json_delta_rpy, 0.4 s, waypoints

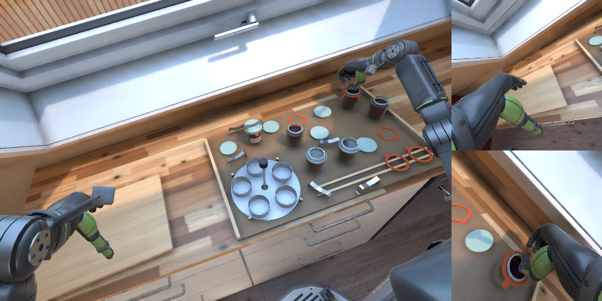R 601 -583 99, 14 1 -99, 99 4 14, 7, tips 17 31 106, 18 63 107, 7 43 73, -10 41 63, -22 40 58. L 463 336 306, 0 0 -100, -100 0 0, 96, tips 15 12 123, 21 -106 124, 4 -106 125, -13 -107 122, -28 -104 102. Base. Camera 149 156 720, 60 -23 -77, -53 -84 -16

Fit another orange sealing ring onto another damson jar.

{"right": {"position": {"x": -30.7, "y": 7.5, "z": 30.0}, "rotation": {"roll": -0.1, "pitch": 0.6, "yaw": 4.8}, "thumb": {"thumb_x": 0.0, "thumb_y": -0.1, "thumb_z": 0.0}, "index": {"index_x": 0.2, "index_y": 0.2, "index_z": -0.1}, "middle": {"middle_x": 0.0, "middle_y": 0.2, "middle_z": -0.7}, "ring": {"ring_x": 0.0, "ring_y": -1.1, "ring_z": 2.2}, "little": {"little_x": 0.9, "little_y": -1.0, "little_z": 1.5}}, "left": {"position": {"x": 0.3, "y": 0.6, "z": -0.6}, "rotation": {"roll": 0.0, "pitch": -0.1, "yaw": 0.0}, "thumb": {"thumb_x": -0.1, "thumb_y": 0.0, "thumb_z": 0.0}}, "base": {"forward": -0.4, "left": -0.5, "turn_left": 0.0}}
